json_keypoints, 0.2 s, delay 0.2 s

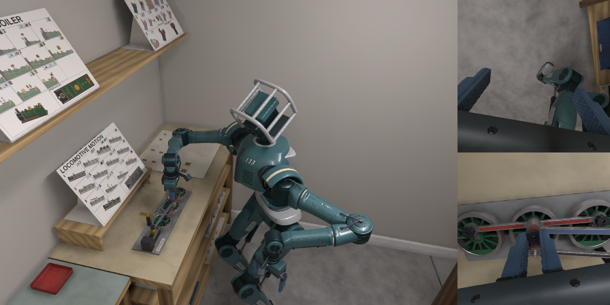R 435 -105 94, 0 0 -100, 44 90 0, 16. L 189 420 33, 0 0 -100, 42 -91 0, 110. Base. Camera 638 1092 1107, -32 -78 -54, -93 36 2
{"right": {"points": [434.5, -104.4, 214.0, 426.8, -120.9, 94.0, 443.0, -88.2, 94.0]}, "left": {"points": [189.5, 419.9, 153.1, 216.9, 360.8, 33.2, 162.0, 478.7, 33.1]}, "base": [0.0, 0.0, 0.000]}

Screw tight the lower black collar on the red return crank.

{"right": {"points": [433.9, -104.1, 215.0, 410.9, -115.7, 95.0, 457.2, -93.2, 95.1]}, "left": {"points": [189.2, 420.0, 153.1, 216.6, 360.9, 33.2, 161.8, 478.8, 33.1]}}
